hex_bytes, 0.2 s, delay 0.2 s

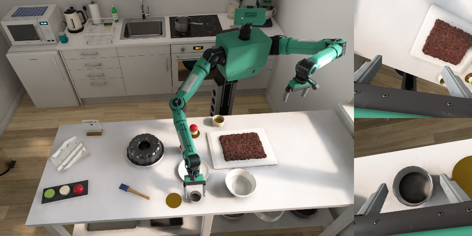R 73 1403 704, 5 79 -61, -100 0 -8, 96. L 648 1003 1099, 0 100 0, -96 0 -29, 110. Base. Camera 1443, -2 73 69, 100 2 0

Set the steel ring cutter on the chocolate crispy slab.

800800800800800800209800800800800800800000800800800
